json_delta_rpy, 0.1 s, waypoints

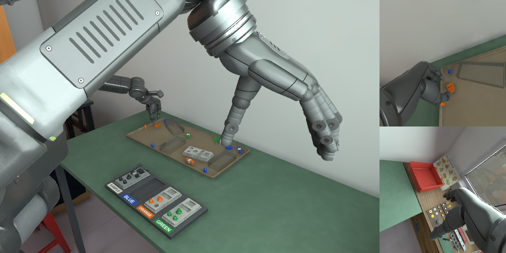R 579 -179 473, 0 0 -100, 100 0 0, 96, tips 15 -12 123, 21 106 124, 4 106 125, -13 107 122, -28 104 102. L 158 756 53, 1 4 -100, -23 -97 -4, 21, tips 15 -21 124, 15 -72 125, 6 -43 74, -10 -40 66, -22 -39 59. Base. Camera 529 -522 661, -14 88 -45, 99 14 -3

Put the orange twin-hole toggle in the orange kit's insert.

{"right": {"position": {"x": -0.6, "y": -0.2, "z": 0.3}, "rotation": {"roll": 0.3, "pitch": 0.0, "yaw": -0.1}}, "left": {"position": {"x": 0.2, "y": 0.7, "z": -6.0}, "rotation": {"roll": 0.3, "pitch": 0.2, "yaw": -0.7}, "grip": 0.23, "thumb": {"thumb_x": -0.1, "thumb_y": -0.2, "thumb_z": 0.0}, "index": {"index_x": -0.2, "index_y": 0.2, "index_z": -0.1}, "middle": {"middle_x": 0.0, "middle_y": -0.4, "middle_z": -0.8}, "ring": {"ring_x": 0.0, "ring_y": 0.0, "ring_z": -0.1}, "little": {"little_x": 0.2, "little_y": 0.0, "little_z": 0.0}}, "base": {"forward": 0.7, "left": 0.0, "turn_left": 0.0}}
